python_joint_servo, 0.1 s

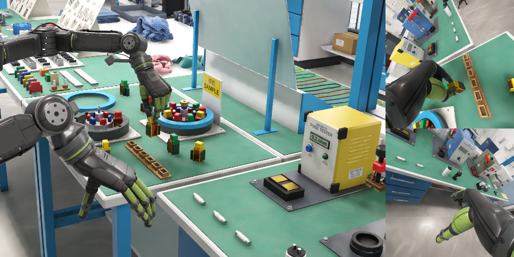R joints 96 97 -80 128 -105 74 -138, 382 -401 192, 0 1 -100, 99 -16 0, 96, tips 15 -12 123, 21 106 124, 4 106 125, -13 107 122, -28 104 102. L joints 83 59 -80 89 104 -61 -33, 530 257 121, 1 1 -100, -53 85 0, 4, tips 15 -33 124, 16 -59 125, 7 -45 62, -10 -43 56, -22 -41 51. Torso joints 379. Base. Camera 335 -1310 733, 18 91 -38, 98 -18 3
right.servo_j([1.673, 1.684, -1.396, 2.235, -1.833, 1.299, -2.404])
right.gripper.move(0.096)
right.move_thumb(0.015, -0.012, 0.123)
right.move_index(0.021, 0.106, 0.124)
right.move_middle(0.004, 0.106, 0.125)
right.move_ring(-0.013, 0.107, 0.122)
right.move_little(-0.028, 0.104, 0.102)
left.servo_j([1.445, 1.025, -1.391, 1.555, 1.820, -1.070, -0.567])
left.gripper.move(0.004)
left.move_thumb(0.015, -0.033, 0.124)
left.move_index(0.016, -0.059, 0.125)
left.move_middle(0.007, -0.045, 0.062)
left.move_ring(-0.010, -0.043, 0.056)
left.move_little(-0.022, -0.041, 0.051)
torso.move(0.379)
base.move(0.000, 0.000, 0.000)

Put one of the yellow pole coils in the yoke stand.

right.servo_j([1.673, 1.684, -1.395, 2.235, -1.833, 1.300, -2.405])
left.servo_j([1.429, 1.050, -1.347, 1.449, 2.005, -1.259, -0.960])
left.gripper.move(0.000)
left.move_thumb(0.016, -0.045, 0.120)
left.move_index(0.018, -0.047, 0.122)
left.move_middle(0.007, -0.045, 0.063)
